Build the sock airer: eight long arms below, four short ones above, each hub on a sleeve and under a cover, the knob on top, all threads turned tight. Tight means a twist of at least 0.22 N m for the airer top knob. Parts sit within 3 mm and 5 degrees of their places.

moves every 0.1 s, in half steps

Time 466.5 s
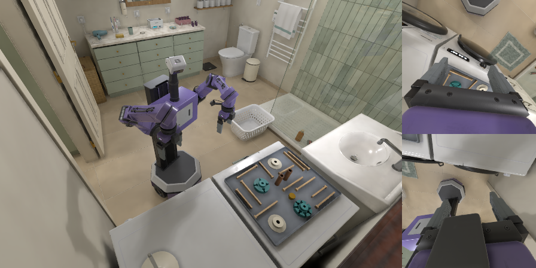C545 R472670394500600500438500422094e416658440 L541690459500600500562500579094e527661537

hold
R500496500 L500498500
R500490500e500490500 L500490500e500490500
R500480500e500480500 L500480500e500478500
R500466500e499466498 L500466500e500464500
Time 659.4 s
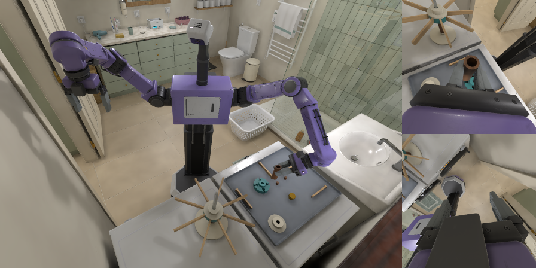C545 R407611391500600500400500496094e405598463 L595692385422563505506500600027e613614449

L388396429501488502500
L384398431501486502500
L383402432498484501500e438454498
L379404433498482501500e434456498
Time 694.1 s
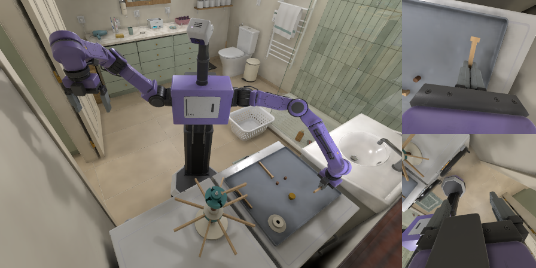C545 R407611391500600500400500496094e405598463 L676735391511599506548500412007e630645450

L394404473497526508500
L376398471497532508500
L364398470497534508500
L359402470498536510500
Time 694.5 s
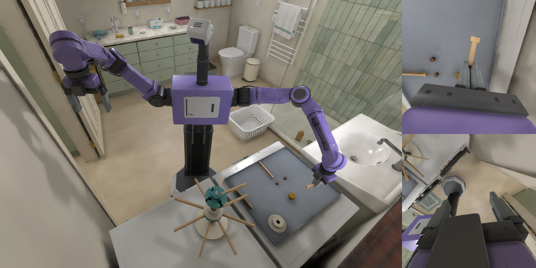C545 R407611391500600500400500496094e405598463 L658720386508600502533499406007e630633458

L355406470498536510500e486444521
L353410471500538509500e482450513
L349414471500540509500
L347416472501542506500
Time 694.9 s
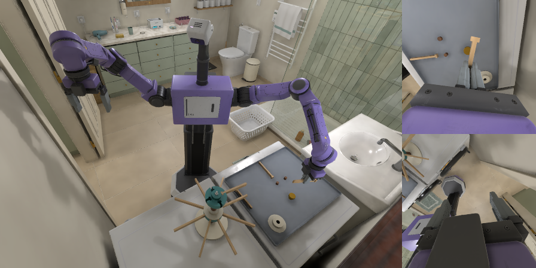C545 R407611391500600500400500496094e405598463 L635706381503600500513500401007e628624461

L345422473501542506500
L343424474500542504500
L342428475500544504500e456458475
L340430476502544504500e453462470
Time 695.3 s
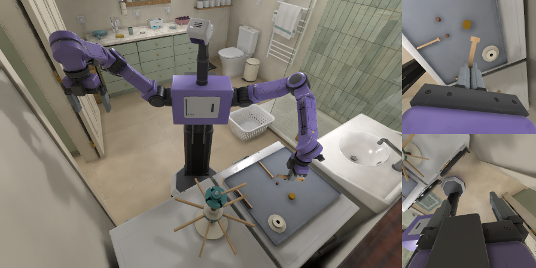C545 R407611391500600500400500496094e405598463 L611694377502600499491499400007e621616458

L338436477502546504500
L337440479501546502500
L337444479500546500500
L335446480500548500500
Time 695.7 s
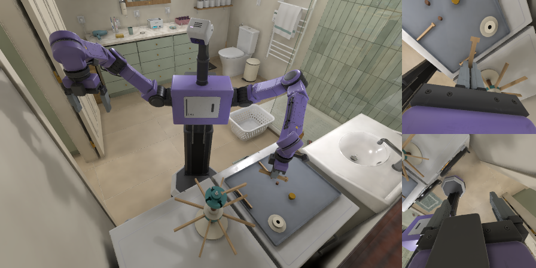C545 R407611391500600500400500496094e405598463 L587685374502600500467500406007e613610453

L334452481499548498500
L331456480499548498500
L330462483499550498500e417486450
L330466483496550497500e414492449
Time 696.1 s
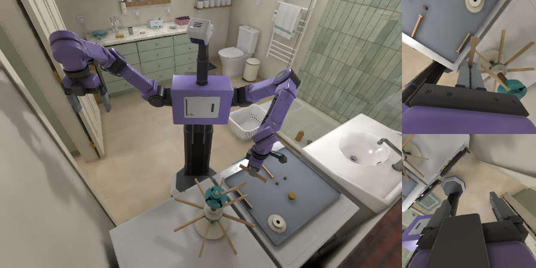C545 R407611391500600500400500496094e405598463 L561677371503600499443501418007e600606445

L328472484496552496500
L329476486494552496500
L327486486493552495500
L331496489491552496500
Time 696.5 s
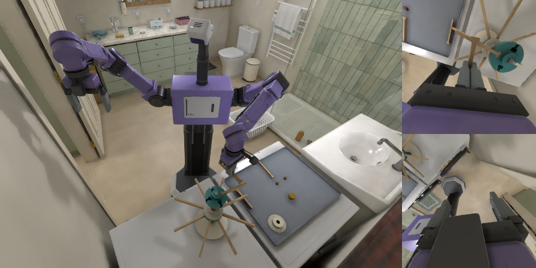C545 R407611391500600500400500496094e405598463 L535674369506600494423501436007e585606438

L347508490491546496500
L371518493489540496500
L408524495492530497500
L443526498
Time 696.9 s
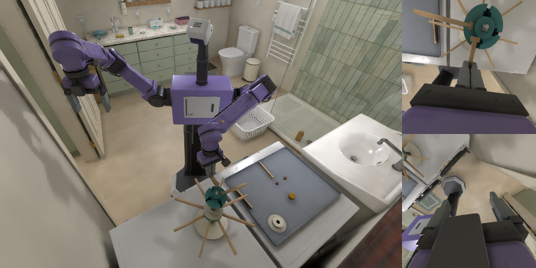C545 R407611391500600500400500496094e405598463 L515676368507599489411501454007e571608433

L470520499496510502500
L488512499
L496506500498502501500
hold
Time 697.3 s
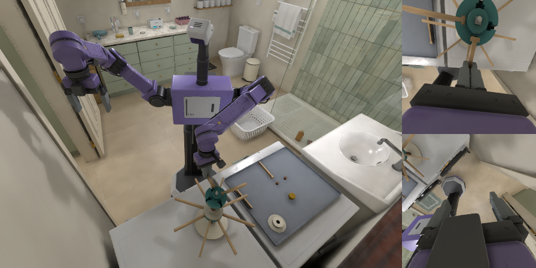C545 R407611391500600500400500496094e405598463 L513678368506599487410500456007e569609432

hold
hold
L503504496
L504510494502502499500
L504516494
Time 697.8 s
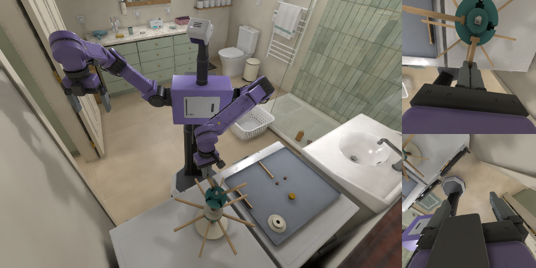C545 R407611391500600500400500496094e405598463 L513679368506599487410500456007e569609432

L504520496
L503520496
L502516499
L500514500e505510493
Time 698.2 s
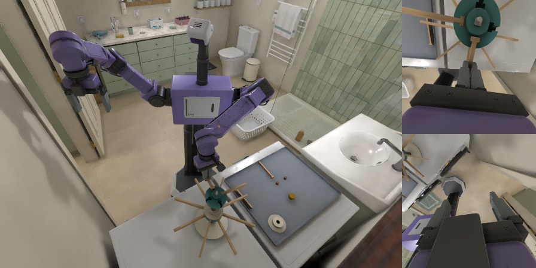C545 R407611391500600500400500496094e405598463 L513682367506599488410501457007e568610431

L500512500
L500510500
L500508500
hold
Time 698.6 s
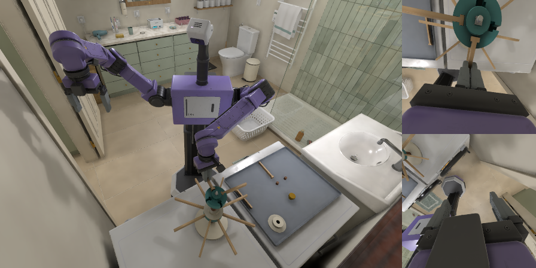C545 R407611391500600500400500496094e405598463 L513683367506599487410500457007e569611430

hold
hold
L501502502
L501500502
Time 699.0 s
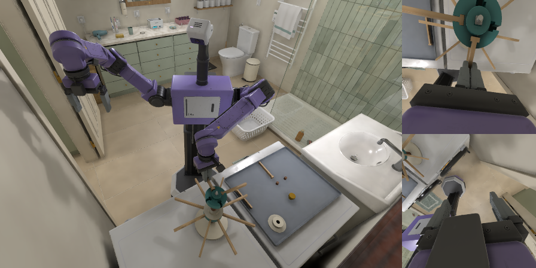C545 R407611391500600500400500496094e405598463 L513683367506599487410500457007e569611430

L501498502
L500494500
L501496502
L501500502
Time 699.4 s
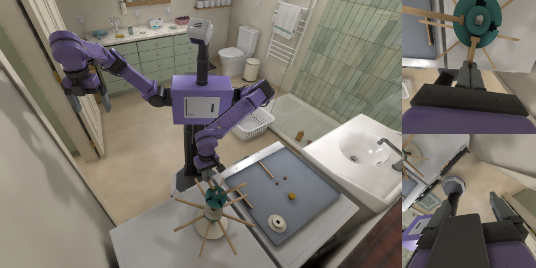C545 R407611391500600500400500496094e405598463 L513683367506599488410500457007e569611430

L501504502
hold
L500506500
hold
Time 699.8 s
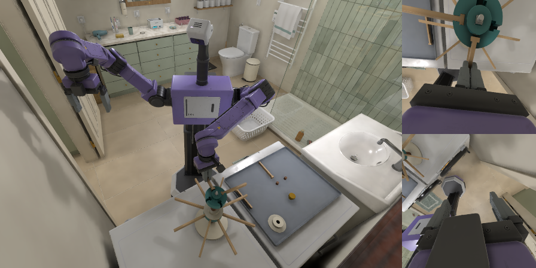C545 R407611391500600500400500496094e405598463 L513684367506599488410500457007e569611430

L500504500
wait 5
L501500502
hold
hold
hold
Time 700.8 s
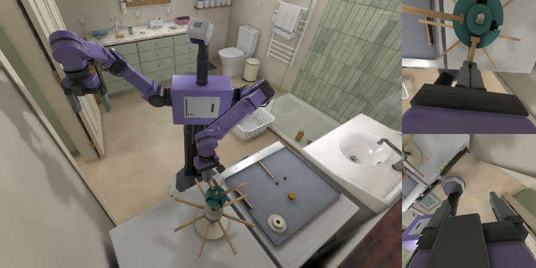C545 R407611391500600500400500496094e405598463 L513684367506599488410500457007e569611430

L501502502
L500508500
L500512500500498500500
L500516500
L500516500
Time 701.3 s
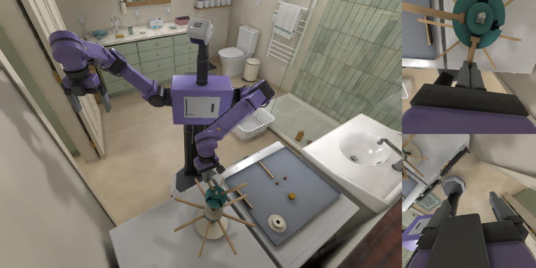C545 R407611391500600500400500496094e405598463 L513686367506599488410501456007e569612430

L500514500
hold
hold
hold
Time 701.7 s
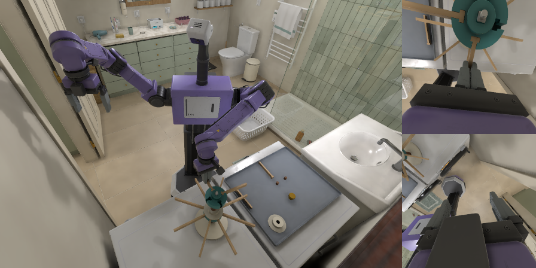C545 R407611391500600500400500496094e405598463 L513688367506599488410500456007e569612430

hold
L500500500500500500515
hold
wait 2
L501494502
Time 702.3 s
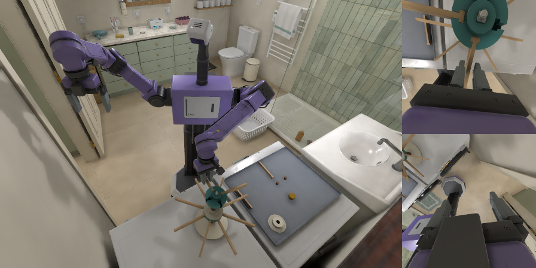C545 R407611391500600500400500496094e405598463 L513688367506599488410500456022e569612430

L501480502
L503462501
L504442500501502502500
L514436502506506504500
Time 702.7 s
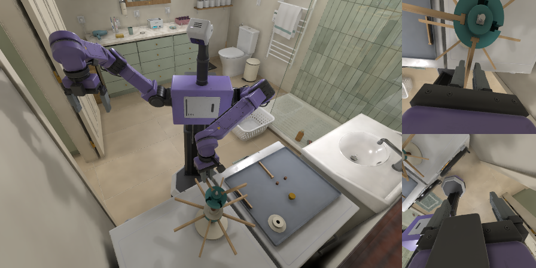C545 R407611391500600500400500496094e405598463 L513683367506599488410500456022e569611431

L534440505512514505500
L563454513522524509500
L598472522533534512500
L629496533540540513500
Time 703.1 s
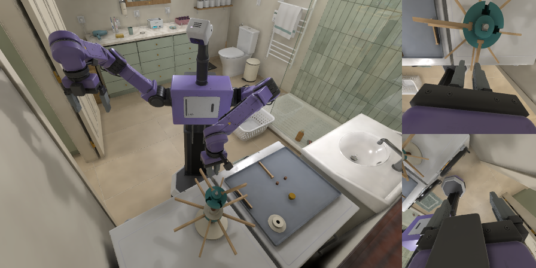C545 R407611391500600500400500496094e405598463 L521675369502600497406500466022e577610432

L650518545544540511500
L658538555541538511500e615542511
L658554564537532506500e615544520
L654566570531526504500
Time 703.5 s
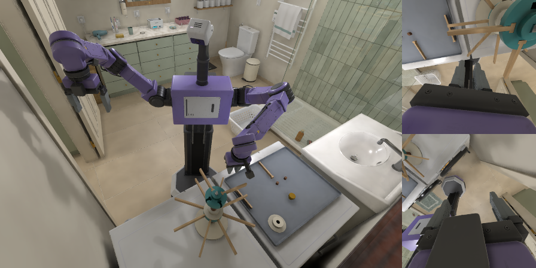C545 R407611391500600500400500496094e405598463 L544679376497598518401500486022e595616433

L649574577525520501500
L644582582519512502500
L637588585513506500500
L630592589507498501500
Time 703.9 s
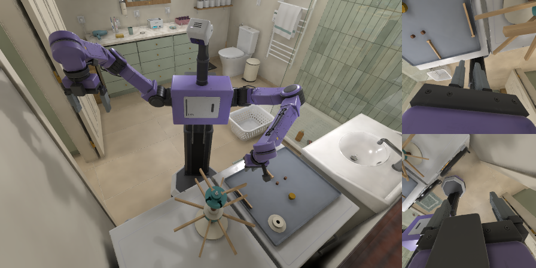C545 R407611391500600500400500496094e405598463 L567691387498596529400500494022e613622441

L623596593502494499500e609564591
L618600595496488497500
L610604597490484498500
L604608600485478496500
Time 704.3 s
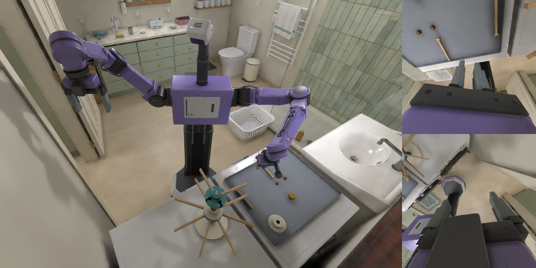C545 R407611391500600500400500496094e405598463 L586706401497596528401500489022e629633456

L596612602480472497500
L587616602477468494500
L578618602473464491500e526694693
L567616596472462489500e489694696
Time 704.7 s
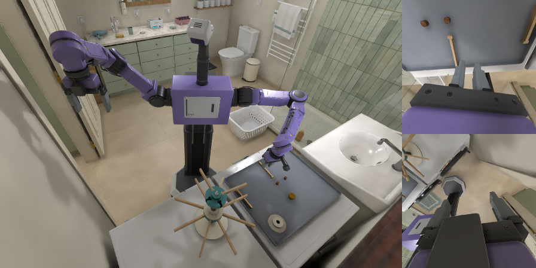C545 R407611391500600500400500496094e405598463 L602723417495599516404500474022e641656482

L555610587472462489500
L542592570477468489500
L529572548484476490500
L516548528
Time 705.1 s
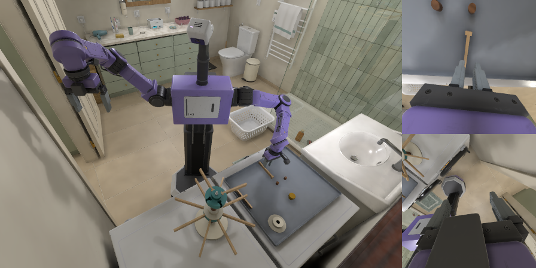C545 R407611391500600500400500496094e405598463 L609738428498600502410499457022e634679507

L509528513
hold
L502506504499498498500
hold
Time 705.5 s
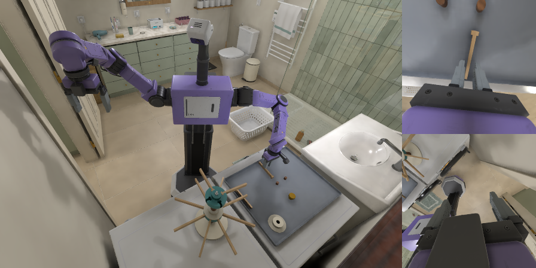C545 R407611391500600500400500496094e405598463 L610742430500600500411500455022e633681510

hold
hold
L498510501
L498522501e496510502
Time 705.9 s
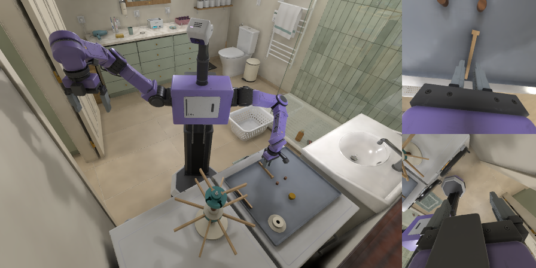C545 R407611391500600500400500496094e405598463 L610742430500600500411500454022e633681511

L496536502e494514501
L498546501
L498546501
L498538501
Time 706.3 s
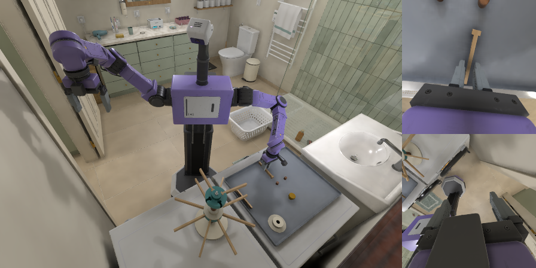C545 R407611391500600500400500496094e405598463 L610748430500600500411500454022e632682510

L498524501
hold
L500504500
L500502500498500501478
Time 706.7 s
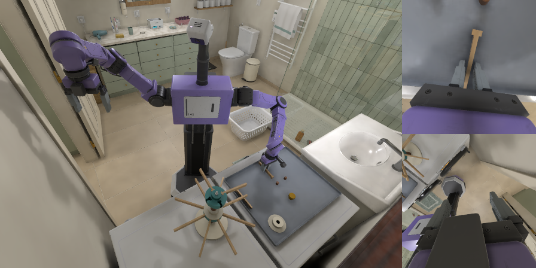C545 R407611391500600500400500496094e405598463 L610751430500600500411500454022e632683510

hold
L500500500
hold
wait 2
L500486500
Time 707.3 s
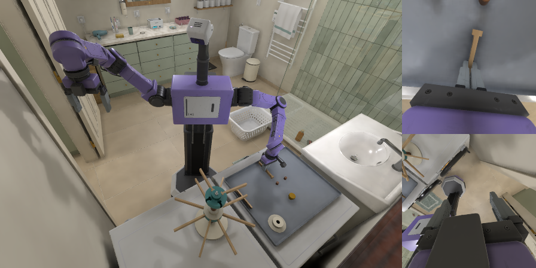C545 R407611391500600500400500496094e405598463 L610752430500600500411500454007e632683511

L500472500
L500444500e504490503
L497422499503498501500e508484498
L489392496505492502500e516472487
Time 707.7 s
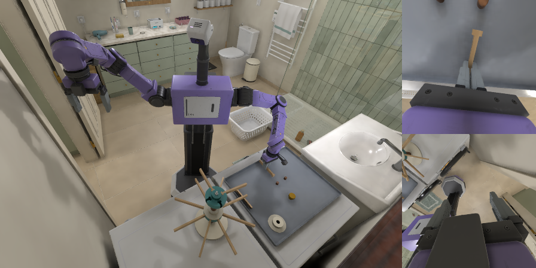C545 R407611391500600500400500496094e405598463 L610745430500600499411499454007e632682511

L479370493506484504500e524456468
L459356485510472506500e536434443
L444350477513460507500e541422421
L429350466516450510500
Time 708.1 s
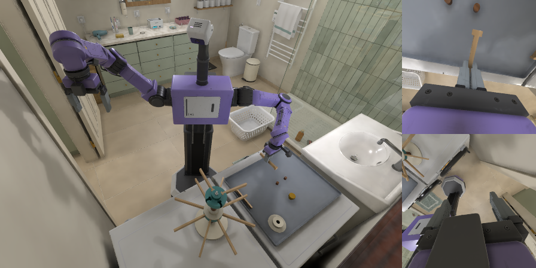C545 R407611391500600500400500496094e405598463 L605724428497600503418499443007e636674505

L421356459515442512500
L423374454513440513500
L431394456511444512500
L448420464508456512500
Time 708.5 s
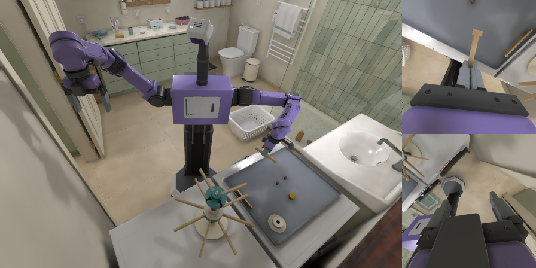C545 R407611391500600500400500496094e405598463 L594704422490599508439500421007e641660490

L464446473506468508500
L478470484503480505500
hold
hold
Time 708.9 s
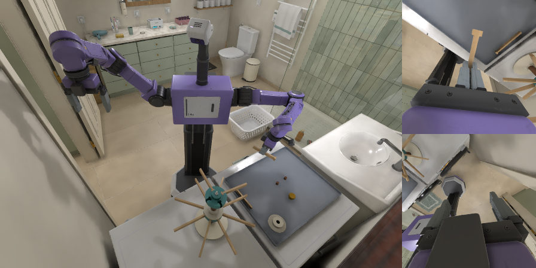C545 R407611391500600500400500496094e405598463 L589697418485598509451500413007e641656485

hold
L500498500
hold
B500500499
B500500492
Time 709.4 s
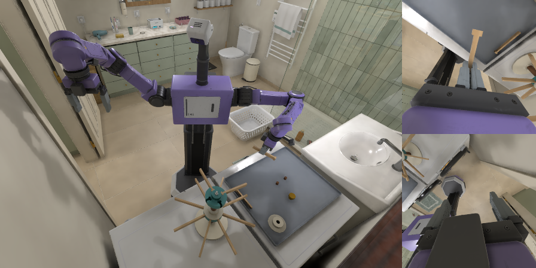C545 R407611391500600500400500496094e405598463 L589697418485598508451500413007e641655484

B500500479
R498500501 B500500464
R495500503 L496500500 B500500451
B500500441
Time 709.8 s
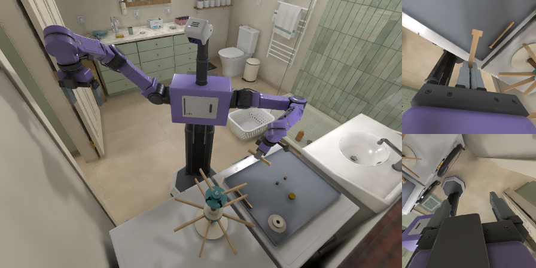C545 R395611403500600500400500508094e402598473 L579697409486598510441500419007e638655472

R495500503 L496500500 B500500432
B500500427
R499500503 B500500426
B500500428
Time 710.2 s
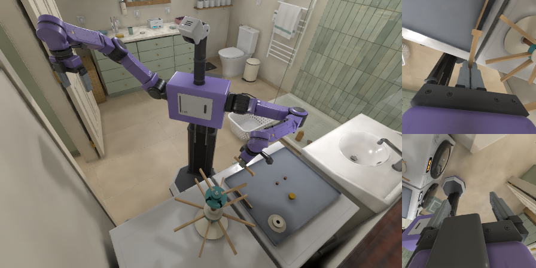C545 R376611429500600500404500529094e398598495 L557697396488598513425500434007e629655444

B500500433
B500500441
B500500451
B500500463
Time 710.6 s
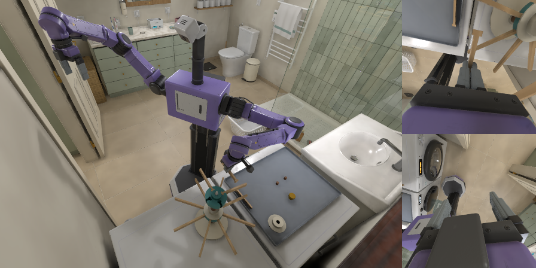C545 R365611452500600500410500544094e398598515 L538697389491598515415500447007e617655423

R503498496 B500500478
L504500498
R504500494
L504500498
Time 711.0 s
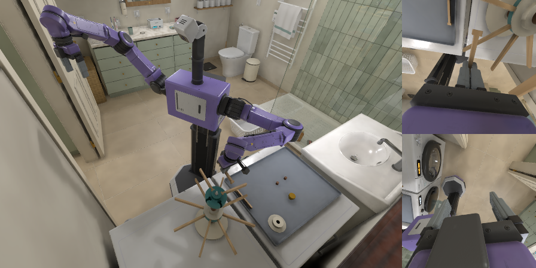C545 R364611455500600500412500547094e399598519 L535697388491598515414500449007e613655419

R502500499
hold
hold
L493492499500494500500
